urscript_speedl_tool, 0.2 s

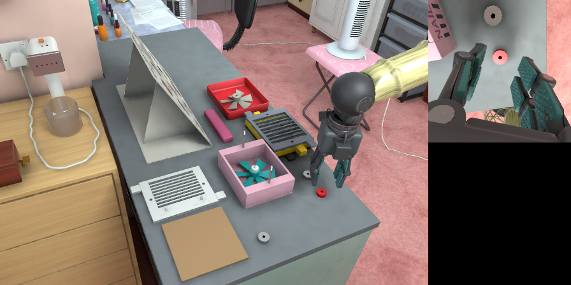R 283 635 624, -1 100 0, 100 1 -8, 46. Base. Camera 705, 1 65 76, 100 -2 0

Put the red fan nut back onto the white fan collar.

speedl(in_tool([0.002, 0.002, 0.106, 0.01, 0.01, 0.00]), a=5)
rq_move(174)
set_base([0.000, 0.000, 0.00])
